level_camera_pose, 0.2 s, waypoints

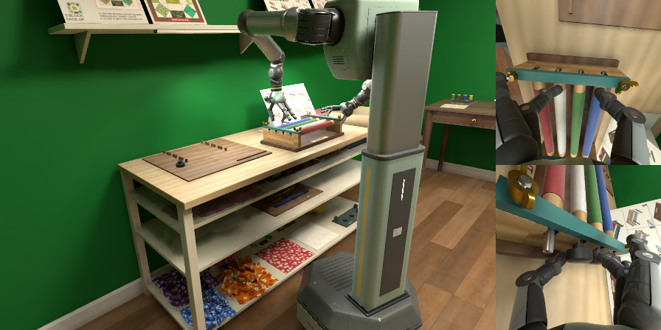R 483 425 1915, -85 51 -14, -50 -70 50, 35, tips 0 -26 144, 23 79 145, 0 26 146, -23 78 145. L 142 351 1669, 3 100 -3, -67 4 74, 50, tips 0 35 145, 23 -102 129, 0 -33 147, -23 -101 131. Base. Camera 503, -2 34 94, 100 5 0
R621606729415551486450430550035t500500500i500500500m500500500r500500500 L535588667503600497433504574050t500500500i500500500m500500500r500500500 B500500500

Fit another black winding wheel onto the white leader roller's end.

R621606729415551486450430550036t500499500m500501500r500500499 L535591667503600497433504574050t500501500r500498498
